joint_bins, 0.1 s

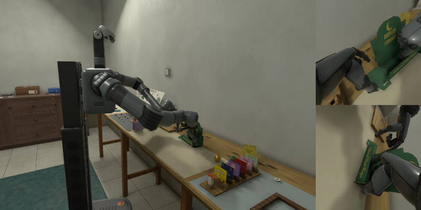R joints 44 51 -60 95 68 -42 -44, 621 -123 26, 38 -13 -92, 10 99 -9, 34, tips 17 12 122, 27 81 125, 6 45 63, -14 43 57. L joints 64 52 -94 99 24 -33 100, 615 46 48, 2 -31 -95, -99 11 -6, 50, tips 17 -1 124, 28 -90 125, 6 -44 75, -13 -40 67. Torso joints 668. Base. Camera 110 -1161 518, 24 95 -21, 97 -24 2

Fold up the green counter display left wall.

128 128 128 128 128 128 128 53 128 128 128 128 128 128 128 128 128 128 128 128 135 127 121 125 135 136 113 116 128 126 125 128 129 125 128 128 128 128 128 128 128 128 128 128
